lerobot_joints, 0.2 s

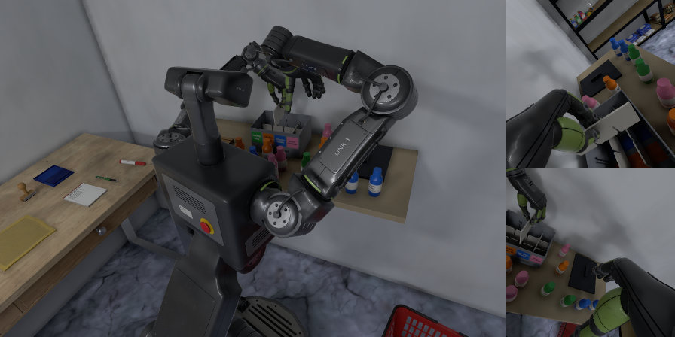R joints 141 23 -88 106 -75 94 -96, 360 -21 363, 0 0 -100, 100 0 0, 96, tips 15 -12 123, 21 106 124, 4 106 125, -13 107 122, -28 104 102. L joints 85 41 -55 64 105 -89 -49, 574 229 201, 3 -9 -100, -27 96 -10, 0, tips 15 -40 125, 24 -55 126, 6 -55 125, -10 -41 60, -22 -41 54. Torso joints 405. Base. Camera -358 -537 797, 55 58 -60, 66 -74 -10
{"right_j1.pos": 141.2, "right_j2.pos": 23.0, "right_j3.pos": -87.5, "right_j4.pos": 105.9, "right_j5.pos": -75.2, "right_j6.pos": 94.1, "right_j7.pos": -96.4, "right_grip.pos": 100, "right_thumb_x.pos": 14.9, "right_thumb_y.pos": -12.0, "right_thumb_z.pos": 123.1, "right_index_x.pos": 21.1, "right_index_y.pos": 105.6, "right_index_z.pos": 124.2, "right_middle_x.pos": 3.9, "right_middle_y.pos": 106.3, "right_middle_z.pos": 125.3, "right_ring_x.pos": -12.6, "right_ring_y.pos": 106.7, "right_ring_z.pos": 121.6, "right_little_x.pos": -28.2, "right_little_y.pos": 104.3, "right_little_z.pos": 102.2, "left_j1.pos": 85.2, "left_j2.pos": 40.6, "left_j3.pos": -55.3, "left_j4.pos": 63.9, "left_j5.pos": 105.4, "left_j6.pos": -89.1, "left_j7.pos": -48.6, "left_grip.pos": 0, "left_thumb_x.pos": 15.1, "left_thumb_y.pos": -40.4, "left_thumb_z.pos": 124.5, "left_index_x.pos": 23.9, "left_index_y.pos": -55.2, "left_index_z.pos": 125.8, "left_middle_x.pos": 6.5, "left_middle_y.pos": -55.0, "left_middle_z.pos": 125.1, "left_ring_x.pos": -10.2, "left_ring_y.pos": -40.7, "left_ring_z.pos": 60.2, "left_little_x.pos": -21.7, "left_little_y.pos": -40.6, "left_little_z.pos": 54.0, "t1.pos": 405.1, "forward.pos": 0.0, "left.pos": 0.0, "turn_left.pos": 0.0}

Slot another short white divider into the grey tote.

{"right_j1.pos": 141.1, "right_j2.pos": 23.1, "right_j3.pos": -87.6, "right_j4.pos": 105.8, "right_j5.pos": -75.3, "right_j6.pos": 94.1, "right_j7.pos": -96.5, "right_grip.pos": 100, "right_thumb_x.pos": 14.9, "right_thumb_y.pos": -12.0, "right_thumb_z.pos": 123.1, "right_index_x.pos": 21.1, "right_index_y.pos": 105.6, "right_index_z.pos": 124.3, "right_middle_x.pos": 3.9, "right_middle_y.pos": 106.3, "right_middle_z.pos": 125.3, "right_ring_x.pos": -12.6, "right_ring_y.pos": 106.7, "right_ring_z.pos": 121.6, "right_little_x.pos": -28.2, "right_little_y.pos": 104.3, "right_little_z.pos": 102.2, "left_j1.pos": 85.1, "left_j2.pos": 40.7, "left_j3.pos": -55.3, "left_j4.pos": 64.0, "left_j5.pos": 105.2, "left_j6.pos": -88.9, "left_j7.pos": -48.4, "left_grip.pos": 0, "left_thumb_x.pos": 15.3, "left_thumb_y.pos": -46.0, "left_thumb_z.pos": 123.3, "left_index_x.pos": 22.9, "left_index_y.pos": -52.1, "left_index_z.pos": 123.8, "left_middle_x.pos": 6.1, "left_middle_y.pos": -52.2, "left_middle_z.pos": 123.7, "left_ring_x.pos": -10.2, "left_ring_y.pos": -41.7, "left_ring_z.pos": 59.2, "left_little_x.pos": -21.3, "left_little_y.pos": -40.6, "left_little_z.pos": 53.8, "t1.pos": 405.1, "forward.pos": -0.1, "left.pos": -0.1, "turn_left.pos": 0.0}
